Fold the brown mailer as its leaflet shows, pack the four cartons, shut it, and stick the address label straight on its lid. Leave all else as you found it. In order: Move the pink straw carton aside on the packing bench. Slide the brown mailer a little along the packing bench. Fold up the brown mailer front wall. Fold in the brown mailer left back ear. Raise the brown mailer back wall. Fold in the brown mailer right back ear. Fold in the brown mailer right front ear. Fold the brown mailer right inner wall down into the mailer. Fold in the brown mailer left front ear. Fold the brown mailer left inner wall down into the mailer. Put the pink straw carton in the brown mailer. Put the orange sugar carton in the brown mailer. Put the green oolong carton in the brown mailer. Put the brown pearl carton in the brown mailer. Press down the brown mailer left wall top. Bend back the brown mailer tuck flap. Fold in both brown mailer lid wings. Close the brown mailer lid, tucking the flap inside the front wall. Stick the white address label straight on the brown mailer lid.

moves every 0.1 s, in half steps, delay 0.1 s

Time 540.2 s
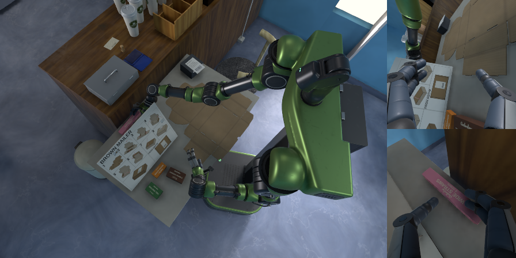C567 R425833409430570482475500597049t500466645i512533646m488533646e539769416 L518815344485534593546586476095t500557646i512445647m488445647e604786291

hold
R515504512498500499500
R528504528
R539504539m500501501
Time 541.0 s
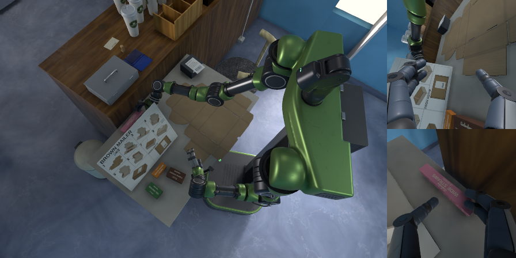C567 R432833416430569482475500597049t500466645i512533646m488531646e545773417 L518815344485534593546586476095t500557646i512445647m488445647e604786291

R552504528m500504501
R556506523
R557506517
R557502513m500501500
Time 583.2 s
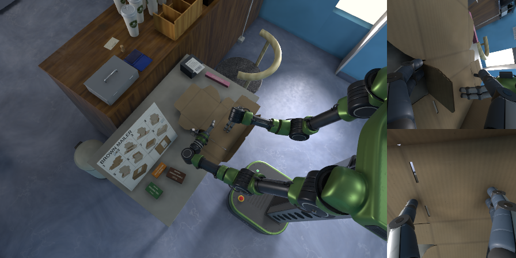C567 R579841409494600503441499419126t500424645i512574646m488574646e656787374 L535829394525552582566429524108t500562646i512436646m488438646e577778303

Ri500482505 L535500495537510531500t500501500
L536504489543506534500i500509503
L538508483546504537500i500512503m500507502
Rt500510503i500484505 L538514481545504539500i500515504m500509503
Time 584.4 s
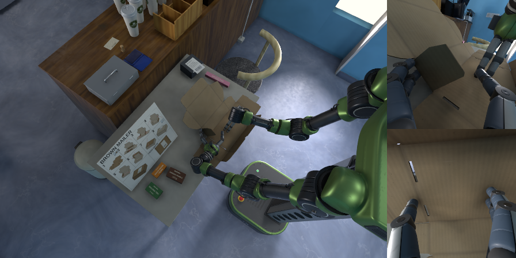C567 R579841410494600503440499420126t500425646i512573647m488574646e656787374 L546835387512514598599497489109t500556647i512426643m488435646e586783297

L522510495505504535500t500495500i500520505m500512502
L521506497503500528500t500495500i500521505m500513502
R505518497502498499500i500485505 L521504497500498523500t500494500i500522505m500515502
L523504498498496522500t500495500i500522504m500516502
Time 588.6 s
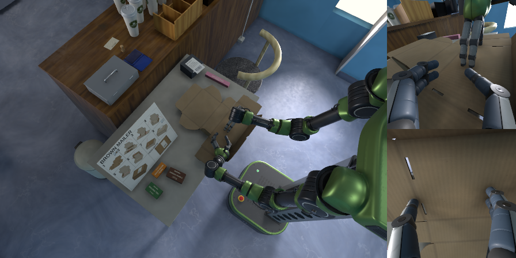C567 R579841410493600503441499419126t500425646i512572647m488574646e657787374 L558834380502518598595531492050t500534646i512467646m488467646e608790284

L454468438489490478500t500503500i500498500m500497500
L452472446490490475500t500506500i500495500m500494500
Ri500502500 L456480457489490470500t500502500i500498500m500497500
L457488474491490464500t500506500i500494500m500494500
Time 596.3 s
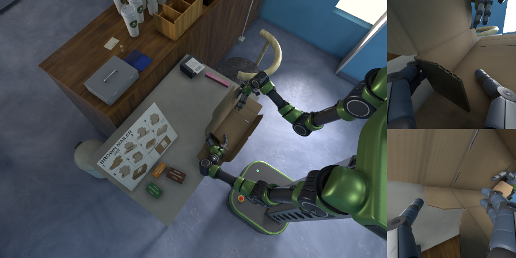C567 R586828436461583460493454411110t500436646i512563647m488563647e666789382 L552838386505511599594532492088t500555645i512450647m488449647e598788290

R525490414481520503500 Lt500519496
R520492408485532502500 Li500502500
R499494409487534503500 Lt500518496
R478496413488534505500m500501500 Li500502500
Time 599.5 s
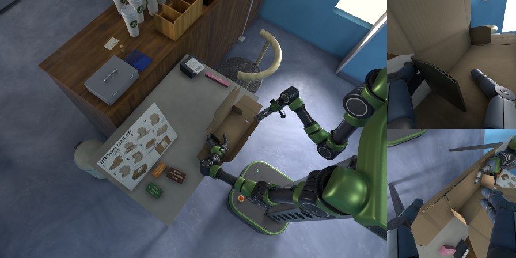C567 R618825409437571470443431455112t500435645i512564647m488564647e693788350 L554839385506512599594532491083t500547646i512445646m488450647e598788290

R421474533494522515500
R419472530493520519500
R424468507486514521500
R434468476480508522500
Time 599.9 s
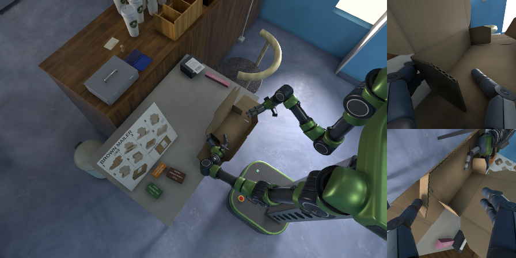C567 R604821414427564476445424465112t500434645i512564647m488564647e690789356 L554839385506512599594532491083t500547646i512445646m488449647e598788290

R452474448468502518500
R473484429460498518500t500502501
R495502426450494518500
R513522435444492516500
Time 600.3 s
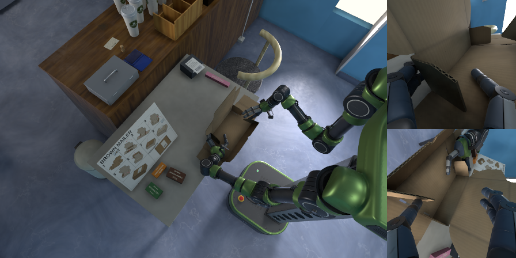C567 R596816405420550466454413481113t500434645i512564647m488564647e689789358 L554839385506512599594532491083t500547646i512445646m488449647e598788290

R516524457453492512500t500502500
R510516478471494507500i500499500
R509498513485502510500t500502500i500498500m500498500
R512484547487508519500t500499500i500499500m500499500
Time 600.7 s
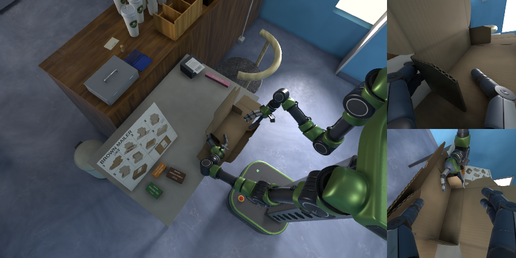C567 R599819397419534453460408501110t500437646i512564647m488564647e690789356 L554839385506512599594532491083t500547646i512445646m488449647e598788290

R520476574484514529500
R523474583483514533500
R543496573479518534500t500499499
R566522557475520533500
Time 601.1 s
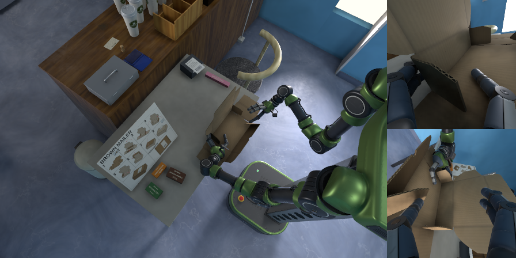C567 R602815409411516457476404513109t500436646i512563647m488563647e686790358 L554839385506512599594532491083t500547646i512445646m488449647e598788290

R583550537473522532500t500502500i500498500m500498500
R590564526471524530500t500501500i500499500m500500499
R585576516472524521500m500500499
R574588509472522511500i500501500m500501500
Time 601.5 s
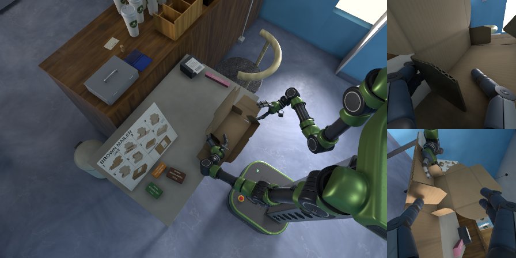C567 R616822416405492468498405530107t500437645i512562647m488562646e682790357 L554839385506512599594532491083t500547646i512445646m488449647e598788290

R566598501472522503500
R563602498471522501500
R555604496468524498500
R540606496464528495500
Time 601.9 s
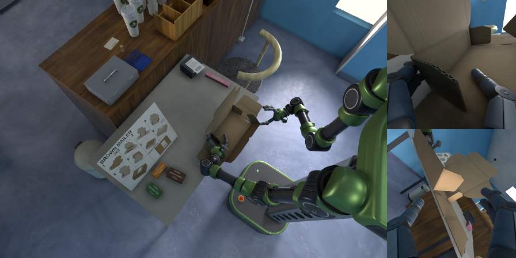C567 R628838417403484484507411546108t500437645i512563647m488563647e679790358 L554839385506512599594532491083t500547646i512445646m488449647e598788290

R522612494461534490500
R506614491458538487500
R500590492466532489500
hold
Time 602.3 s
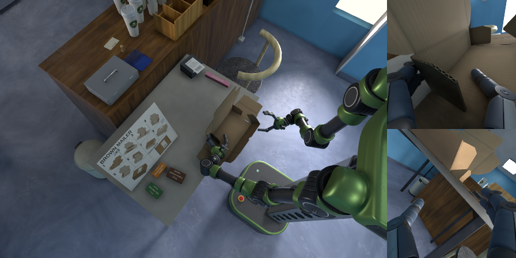C567 R632857416401487507514424563108t500437645i512563647m488563647e679790363 L554839385506512599594532491083t500547646i512445646m488449647e598788290

hold
R498504501499502498500
hold
hold
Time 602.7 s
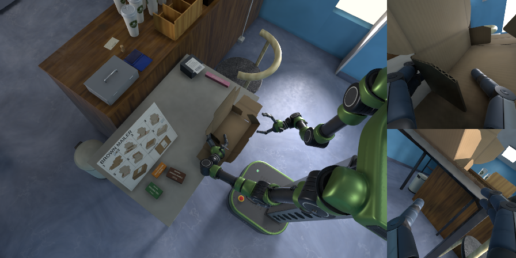C567 R632862416401490513516427567108t500437645i512563647m488563647e679790364 L554839385506512599594532491083t500547646i512445646m488449647e598788290

hold
hold
hold
R498502501
R497504503
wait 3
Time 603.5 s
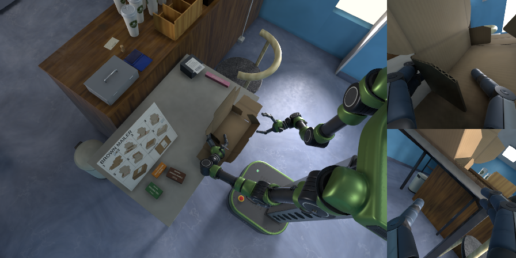C567 R632862416401490513516427567108t500437645i512563647m488563647e679790365 L554839385506512599594532491083t500547646i512445646m488449647e598788290

R495500503498502499500
R476504514488510497500
R456506526481520495500t500499500
R446500531482528497500
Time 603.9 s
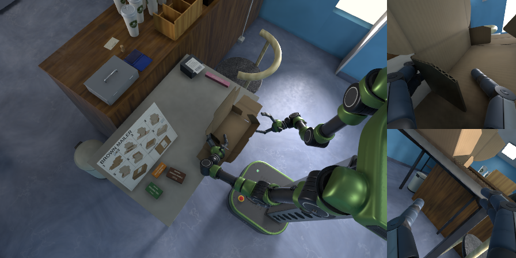C567 R630862418402491517518429569108t500437645i512563647m488563647e679790364 L554839385506512599594532491083t500547646i512445646m488449647e598788290

R451486530489528503500
R467462522493514513500
R482442512490496520500
R491428504489482524500
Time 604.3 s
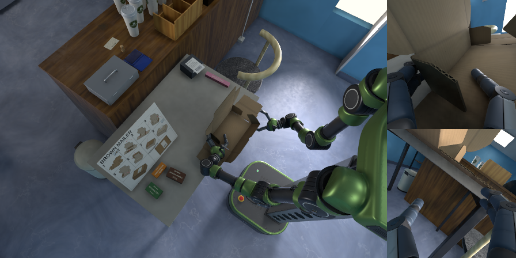C567 R622859423405490529528435571109t500436645i512563647m488563647e680790360 L554839385506512599594532491083t500547646i512445646m488449647e598788290

R490424497491474527500t500499500i500501500m500501500
R486424492495472526500i500502500
R481426485500470523500t500498500i500504499m500502500
R480428476502474517500t500499500i500504499
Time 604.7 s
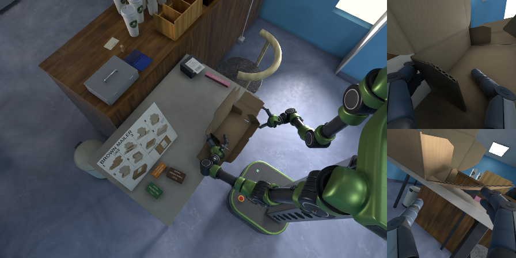C567 R620846422404477516527443578110t500435645i512562647m488563647e680790363 L554839385506512599594532491083t500547646i512445646m488449647e598788290

R479432470501476511500i500504499
R479438463501480502500
R476442467505480495500t500501500i500500501
R471454476516478486500t500505501i500496501m500497501
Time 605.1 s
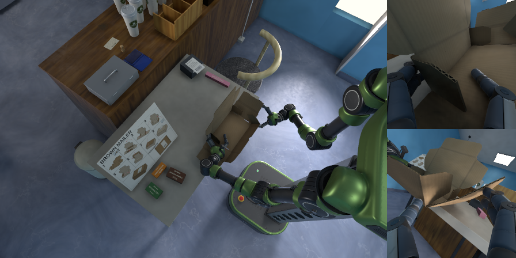C567 R617834416404472503518444581114t500434645i512566646m488565647e681790360 L554839385506512599594532491083t500547646i512445646m488449647e598788290

R464462488527476476500t500508502i500493502m500495501
R460472494533476468500t500507502
R460476496537476462500t500506501
R460480494538478458500i500496500m500498500
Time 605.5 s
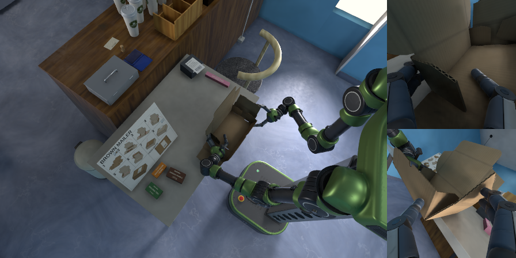C567 R611828413402488486498431573106t500438646i512562648m488561647e682790356 L554839385506512599594532491083t500547646i512445646m488449647e598788290

R462482494536480458500
R472488497525488469500t500504501
Rm500499500
R491498502
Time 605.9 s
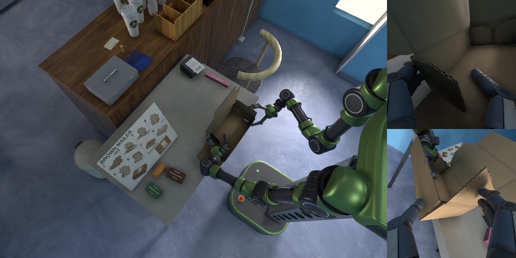C567 R607826412404513475474422557103t500438646i512558647m488559647e684790356 L554839385506512599594532491083t500547646i512445646m488449647e598788290

hold
hold
R486502496514498485500
R480502490529498468500
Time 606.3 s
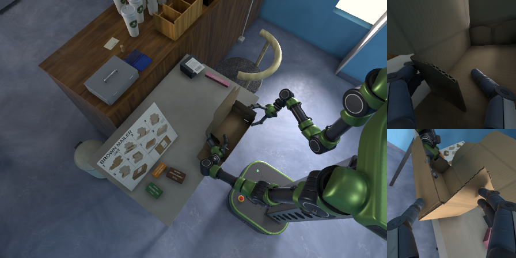C567 R606825412404515475473422557103t500438646i512558647m488559647e684790356 L554839385505512599594532491083t500547646i512445646m488449647e598788290

R473502485539498455500
R473504485541500453500
R475506485543504454500
R477510486545508456500
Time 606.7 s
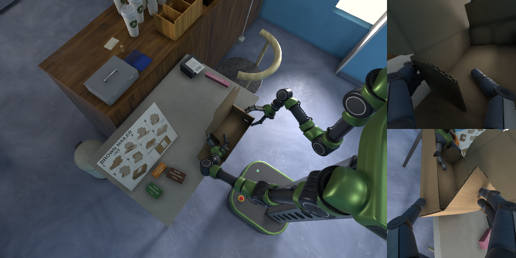C567 R603826409412543479452422539101t500440647i512559647m488559647e688789355 L554839385505512599594532491083t500547646i512445646m488449647e598788290

R481514487547514457500
R485516488546518458500
R488516491547516463500t500504500i500497500m500498500
R494516492544512466500
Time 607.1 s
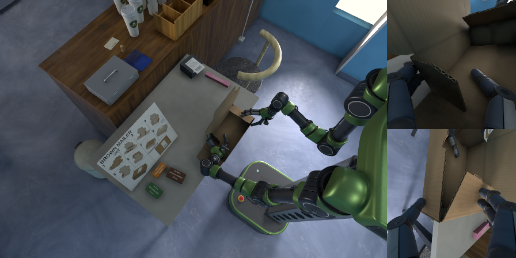C567 R601828407426567501435428524100t500441647i512559647m488559647e695788355 L554839385505512599594532491083t500547646i512445646m488449647e598788290

R503516495541502472500i500496500m500498500
R511514499535492478500t500503500i500495501m500497500
R518510503530480481500t500503500i500494501
R521508508528470481500m500497500
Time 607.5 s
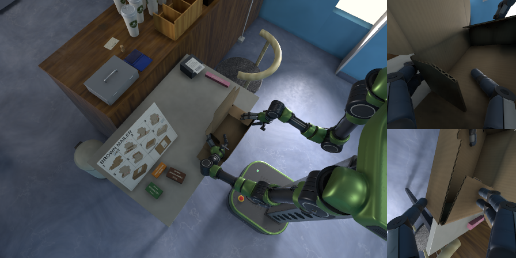C567 R602831406437576518424435509096t500444646i512559647m488556647e699788359 L554839385505512599594532491083t500547646i512445646m488449647e598788290

R520504511527462478500t500503500
R515502514527458478500t500503500m500498500
R506500518523458477500t500503500i500493500m500498500
R499502518517466482500m500498500
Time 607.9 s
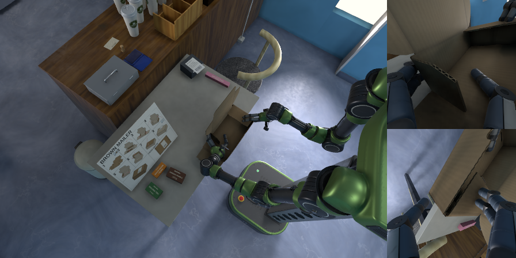C567 R605831408443580517418445481091t500447646i512558647m488554647e700788360 L554839385505512599594532491083t500547646i512445646m488449647e598788290

R497502512509480488500t500502500i500492501m500497500
Rt500503500i500492501m500497500
Rm500497500
Ri500492501
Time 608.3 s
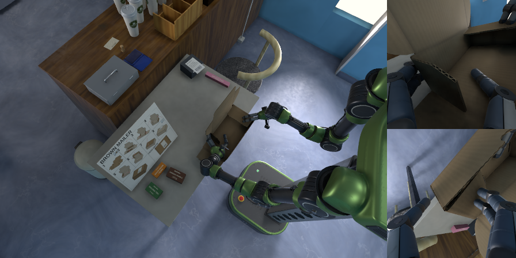C567 R605831410446583515418452469086t500450646i512556647m488551647e698788361 L554839385505512599594532491083t500547646i512445646m488449647e598788290

R499500502500500500500t500502499i500492500m500497499 L499500502500500500500
Rt500502500i500492500m500497500
Rt500503500i500492500m500497500
Rt500504500i500492500m500496500
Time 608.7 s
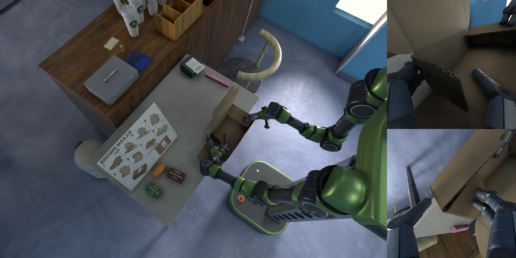C567 R605831410446583515418452469080t500452646i512552647m488548647e698789361 L553839386506512599595530491085t500550646i512447647m488449647e598788290

Rt500504499i500492500 Lt500501500i500503500m500501500
Rt500495499i500499500m500503499 L501506498
R502500499501496496500m500504500 L500514500497498510500t500501500i500502500m500501500
R500500500503492495500t500496500i500497500m500501500 L500522500496498514500t500503500i500501500m500499500
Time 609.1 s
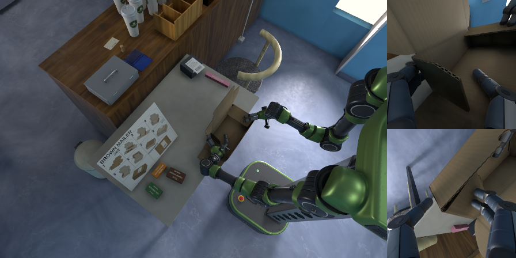C567 R605831410446583515418452469078t500453645i512550646m488547646e698788361 L554838386506511599595531491084t500550646i512448647m488450647e599788290

R490500508505484491500 Li500499500m500498500
R481502516505480489500t500501500i500498500m500499500
R474502520506478487500t500507500i500495501m500496500 L498524499t500505499i500502500m500498500
R474504520505480489500 Lt500506499
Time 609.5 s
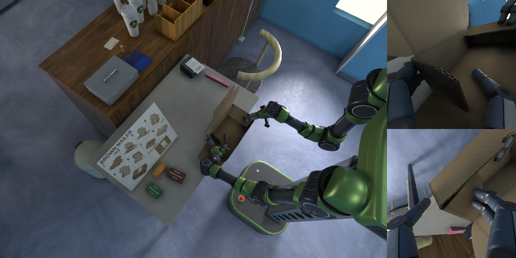C567 R604830411449585512419457460080t500451645i512550646m488548647e695789362 L554838386506511599594533491085t500549646i512445646m488449647e598788290

R475504516505484491500t500507500i500494501m500495500 Lt500507499
R480506513505486491500t500505500i500493500m500495500 Lt500507500i500503501
R483506510506490491500t500505500i500493500m500495500 Lt500508500i500503501
R483508508506492493500t500505500i500493500m500495500 Lt500509499
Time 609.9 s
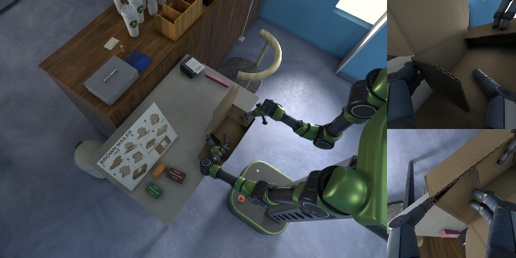C567 R600831414452587509421463451068t500459645i512547647m488542647e690790364 L554838386506511599594532491086t500550646i512446646m488448647e598788290

R483508508506492493500t500505500i500492500m500495500 Lt500509499i500504501
R483508508506492493500t500505500i500493500m500495500 Lt500510499
R485508509506492493500t500505500i500493500m500494500 Li500503500
R487508509508492494500t500504499i500493500m500494500 Lt500510499i500503500
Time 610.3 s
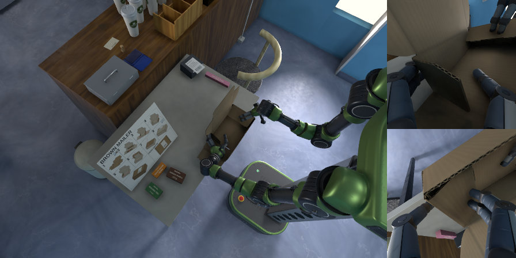C567 R598832415455589510423467445057t500465645i512540646m488538646e687790366 L553838386505511599594532491086t500551646i512447647m488448647e598788290

R487508509510490494500t500504499i500493500m500494500 Lt500511499
R490510508510490492500t500504499i500493499m500494499 Lt500511498
R490512506512488493500t500504500i500494500
R492512506514488493500i500495500m500495500 Lt500512498
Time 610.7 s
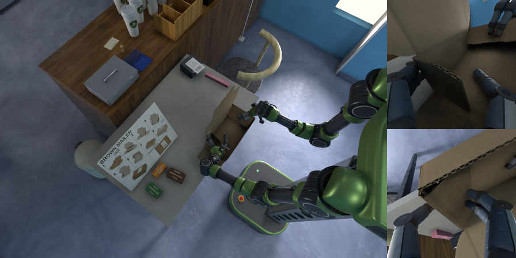C567 R596833416458590512425473439046t500470644i512535646m488533646e685790367 L553838386505511599594532491086t500552646i512448647m488448647e598788290

R496512507518486494500t500503500i500495500m500496500
R498512506520484493500t500503500i500495500m500496500 Lt500512498
R500514506522484494500t500503500i500495500m500496500 Li500501500
R500516506524482494500t500503500m500496500 Lt500513498
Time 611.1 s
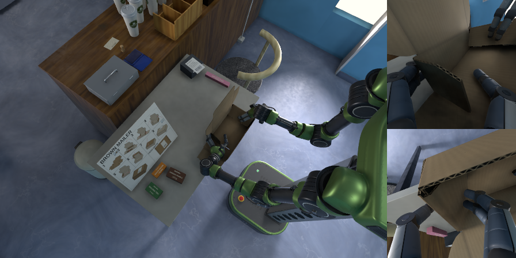C567 R595834417460590518430483430039t500473645i512531646m488529646e686790367 L553838386505511599594532491087t500552646i512449647m488448647e598788290

R502520507528478495500t500503500i500496500m500496500
R504520507530478498500t500503500i500496500m500496500
R505516505521484497500t500503500i500495500 Lt500513498
R503508505t500503500m500496500
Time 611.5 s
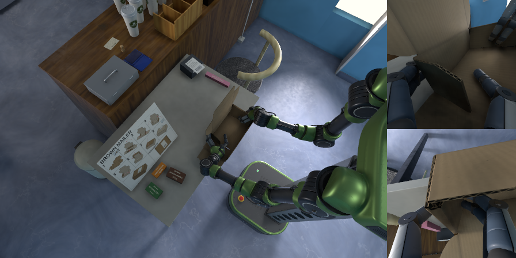C567 R596837418459587527439496421032t500477645i512528646m488525646e690790366 L553838386505511599594532491087t500552646i512449647m488448647e598788290

Rt500504499i500494499m500496499 Lt500514498i500500499
Rt500505499i500493499m500495499 Li500499500
Rt500505499i500493499m500494499
Rt500505499i500493499m500494499 Lt500514498
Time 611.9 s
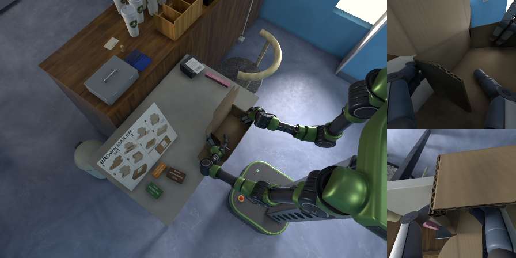C567 R596838418459587529441499420024t500481644i512525646m488522645e691790366 L553838386505511599594532492087t500552646i512448646m488448647e598788290

Rt500505498i500492498m500493499
Rt500506498i500491498m500493499 Lt500515497
Rt500507498i500490498m500492498
Rt500508498m500492498
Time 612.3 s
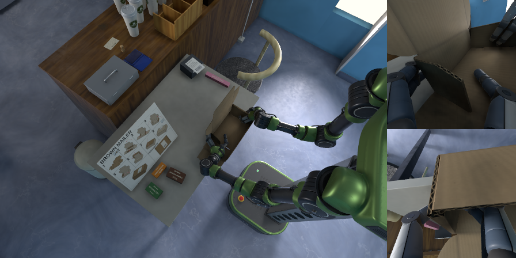C567 R596838418459587529441499420020t500483643i512523646m488520646e691790366 L553838386505511599594532492088t500553646i512448647m488448647e598788290

Rt500509497i500490497m500491497
Rt500510496i500489497m500490497
Rt500510496i500488497m500489497
Rt500511496i500487497
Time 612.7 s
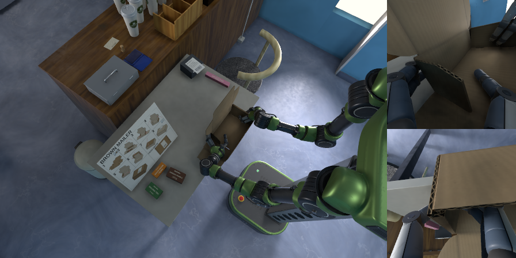C567 R596838418459587529441499420019t500484644i512522646m488519646e691790366 L553838386505511599594532492088t500553645i512448647m488448647e598788290

Rt500512495i500487496m500488496
Lt500515497
Rt500514495i500486496m500487496
R499502502500500500500
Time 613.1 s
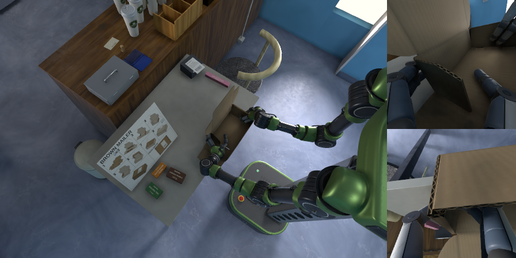C567 R596838418459587529441499420017t500484643i512521646m488518646e691790366 L553838386505511599594532492088t500553645i512448647m488448647e598788290

Rt500515493i500485495m500486495
Rt500516493i500485495m500486495
Rt500517492i500485495m500485495 Lt500516497
hold
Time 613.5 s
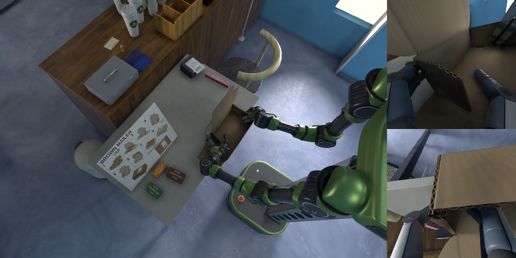C567 R596838418459587529441498420014t500486643i512518646m488516645e691790366 L553838386505511599594532492088t500553645i512447647m488448647e598788290

Rt500519492i500486495m500485495
hold
Rt500520491i500486495m500485495
R499500498t500520490i500487495m500485494
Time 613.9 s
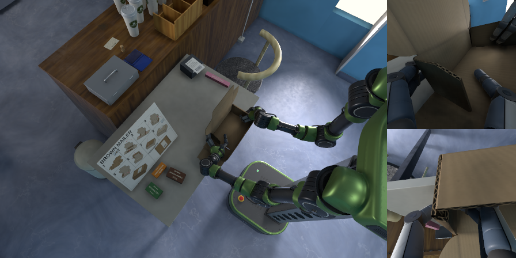C567 R596838419459587529441499420008t500487643i512514645m488513645e691790366 L553838386505511599594532491088t500553645i512447647m488448647e598788290

Rt500521489i500487494m500485493
Rt500522489i500488495m500485494
Rt500523488i500488495m500485493
Rm500485493
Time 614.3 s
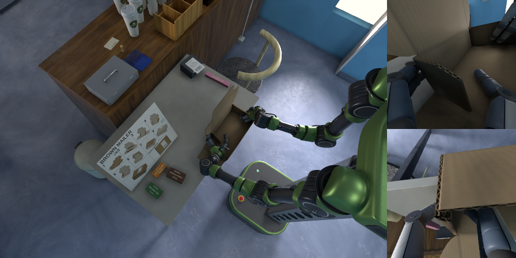C567 R596838419459587529440499420003t500489642i512510644m488510644e691790366 L553838386505511599594532491088t500553645i512447647m488448647e598788290

Rt500523487m500484492 Lt500517497
Rt500524487i500488495m500483492
Rt500524486i500487494
hold
Rt500526485i500486494m500482491
hold
Rt500527484i500486493m500481490
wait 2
L505514495480492505500t500520496i500497500m500497500
L507504489464488497500t500522496i500496500m500496500
L508494484453484492500t500524495i500495500m500495500
L507486473450484485500i500498500m500497500
